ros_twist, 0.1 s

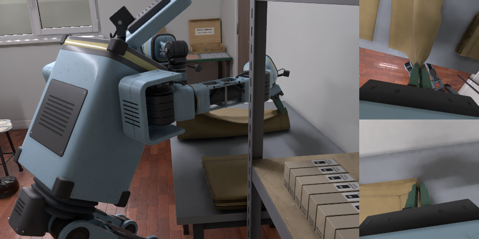R 723 -245 95, 32 -36 -88, -59 -80 11, 8. L 364 -18 168, -10 -14 -98, -55 -82 17, 5. Base. Camera -510 -994 570, 63 71 -34, 73 -68 -5

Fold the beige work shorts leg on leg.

right_twist: {linear: {x: 0.000, y: 0.000, z: 0.000}, angular: {x: 0.00, y: 0.00, z: 0.00}}
right_gripper: {position: 0.008}
left_twist: {linear: {x: 0.000, y: 0.000, z: 0.000}, angular: {x: 0.00, y: 0.00, z: 0.00}}
left_gripper: {position: 0.007}
cmd_vel: {linear: {x: 0.075, y: 0.116}, angular: {z: -0.09}}
